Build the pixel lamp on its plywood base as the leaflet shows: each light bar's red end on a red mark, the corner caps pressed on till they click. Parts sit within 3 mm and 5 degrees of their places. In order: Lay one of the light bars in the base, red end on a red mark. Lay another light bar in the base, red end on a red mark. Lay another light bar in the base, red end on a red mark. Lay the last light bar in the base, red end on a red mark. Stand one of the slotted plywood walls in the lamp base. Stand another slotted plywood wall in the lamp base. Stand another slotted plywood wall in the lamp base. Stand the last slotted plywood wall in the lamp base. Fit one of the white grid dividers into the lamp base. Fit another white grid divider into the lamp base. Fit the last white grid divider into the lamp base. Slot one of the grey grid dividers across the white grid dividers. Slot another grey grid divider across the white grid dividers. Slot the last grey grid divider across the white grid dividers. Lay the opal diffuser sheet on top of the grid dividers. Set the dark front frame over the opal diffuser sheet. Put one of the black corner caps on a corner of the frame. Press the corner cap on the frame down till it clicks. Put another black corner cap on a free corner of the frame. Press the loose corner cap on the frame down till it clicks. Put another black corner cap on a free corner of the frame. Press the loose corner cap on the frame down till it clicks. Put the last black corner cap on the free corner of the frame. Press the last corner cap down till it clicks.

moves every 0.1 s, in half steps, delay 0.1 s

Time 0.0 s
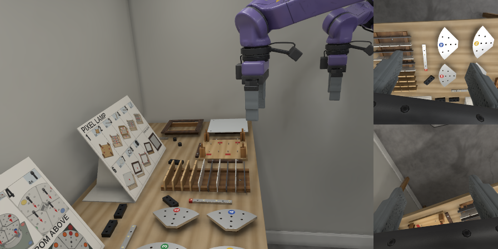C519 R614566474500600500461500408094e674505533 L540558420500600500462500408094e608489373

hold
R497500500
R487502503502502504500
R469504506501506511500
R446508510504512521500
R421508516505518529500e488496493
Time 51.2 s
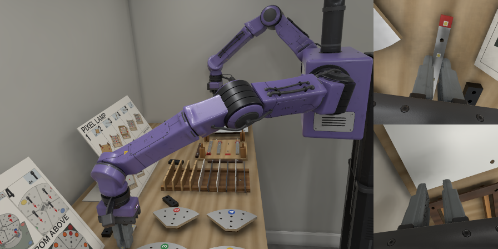C519 R532605610500600500467500406023e597501588 L449635399500600500401500516013e526547404

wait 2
L500478500
L500454500
L500414500
L503388505
L519382528e532426470
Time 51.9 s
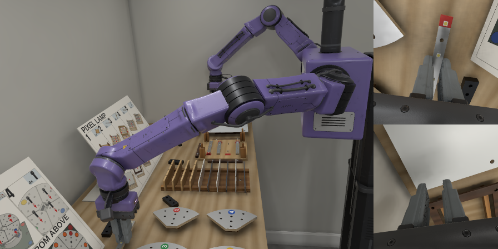C519 R532605610500600500467500406023e597501588 L449629399500600500401500516013e527543402

L537398556
L558434588
L571466609
L580490621
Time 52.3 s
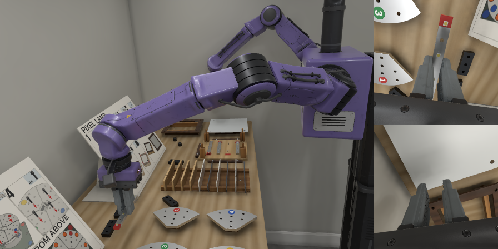C519 R532605610500600500467500406023e596501588 L453612406499600500401499516013e532530397

L583498626e523452500
L585500627e517456511
L585500627e512458520
L583500626e506458531
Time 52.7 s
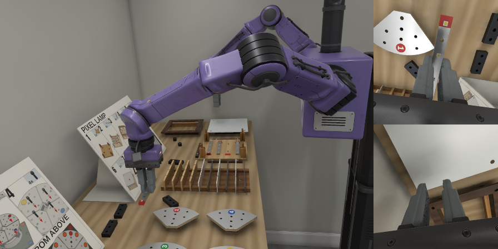C519 R532605610500600500467500406023e596501588 L466610426500600500401500516013e537521397

L583502626e501460540
L582502628e498462547
L583502626e496462556
L583500626e495464563
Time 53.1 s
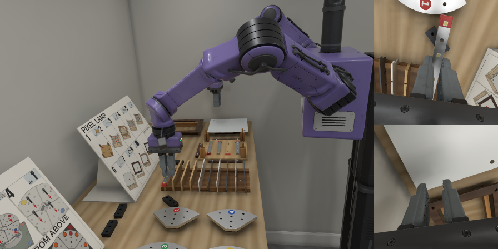C519 R532605610500600500467500406023e596501587 L479610447500600500401500516013e538514403

L583500626e495466570
L583500626e494470577
L583500626e495472583
L583500626e498476588
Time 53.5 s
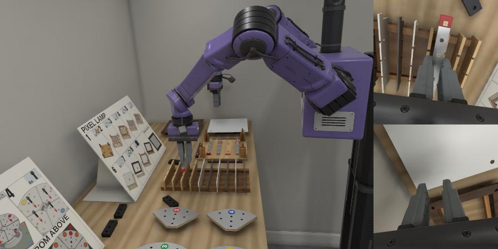C519 R532605610500600500467500406023e596501587 L492610467500600499401500516013e537508414

L582500625e500480592
L582502625e502486597
L582500625e505490599
L580500626e511494601
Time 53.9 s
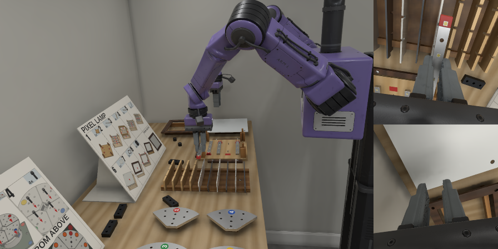C519 R532605610500600500467500406023e596501587 L506610488500600499401500516013e537504429

L580500626e515498602
L582500625e518502602
L582502625e521508602
L580504624e525514600
